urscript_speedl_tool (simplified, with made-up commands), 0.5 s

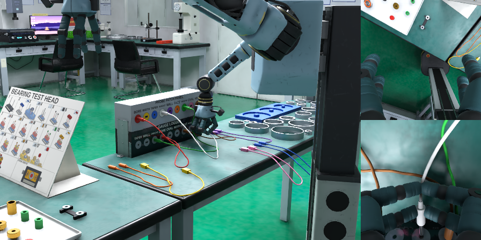R 103 510 1811, 0 100 0, -65 0 -76, 0, tips 19 -5 108, 19 6 108, -19 11 107, -19 -11 107. L -237 95 1095, 0 100 0, 20 0 98, 112, tips 19 66 131, 19 -66 131, -19 -66 131, -19 66 131. Base. Camera 538, 0 24 97, 100 0 0

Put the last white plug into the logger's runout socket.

right: speedl(in_tool([-0.024, 0.000, 0.000, 0.00, 0.00, 0.00]), a=5)
right: rq_move(255)
right: set_thumb([0.000, 0.000, 0.000])
right: set_index([0.000, 0.000, 0.000])
right: set_middle([0.000, 0.000, 0.000])
right: set_ring([0.000, 0.000, 0.000])
left: speedl(in_tool([0.000, 0.000, 0.000, 0.00, 0.00, 0.00]), a=5)
left: rq_move(0)
left: set_thumb([0.000, 0.000, 0.000])
left: set_index([0.000, 0.000, 0.000])
left: set_middle([0.000, 0.000, 0.000])
left: set_ring([0.000, 0.000, 0.000])
set_base([0.000, 0.000, 0.000])
